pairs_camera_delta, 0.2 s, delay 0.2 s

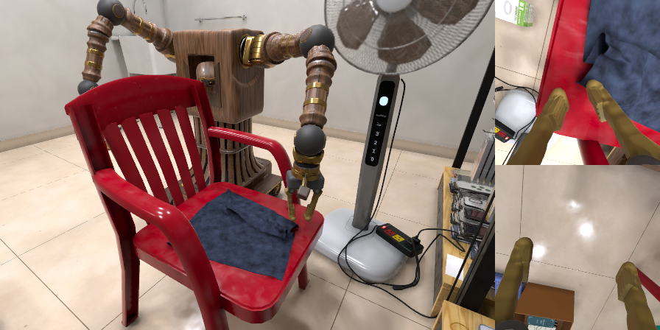R -577 -84 1066, 0 91 42, 83 23 -50, 100. L 140 131 713, -2 91 42, -100 -1 -3, 24. Camera 826, 0 -91 -42

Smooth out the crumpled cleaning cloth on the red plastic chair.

R: position x=+0 y=+0 z=+0 rotation rx=+0.0 ry=+0.0 rz=+0.0 | L: position x=+0 y=+31 z=+13 rotation rx=+0.2 ry=+0.0 rz=+0.0 grip=-8
